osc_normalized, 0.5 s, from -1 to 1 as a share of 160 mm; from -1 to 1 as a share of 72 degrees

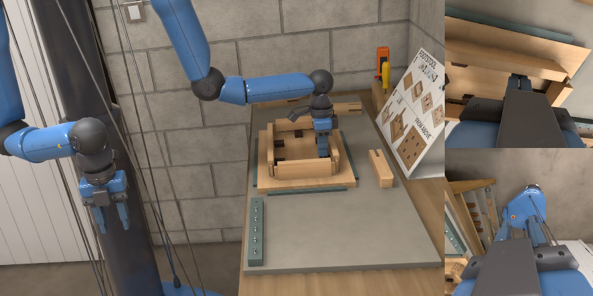R 305 -134 167, 0 0 -100, -50 -87 0, 40. L 294 545 73, -1 1 -100, 77 -64 -1, 8. Base. Camera 1193 -375 753, -76 47 -44, 58 80 -13

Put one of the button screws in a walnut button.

[0.000, 0.000, 0.000, 0.000, 0.000, 0.000, 0.15, 0.001, 0.002, -0.042, 0.000, 0.000, 0.000, 1.00, 0.000, 0.000, 0.000]
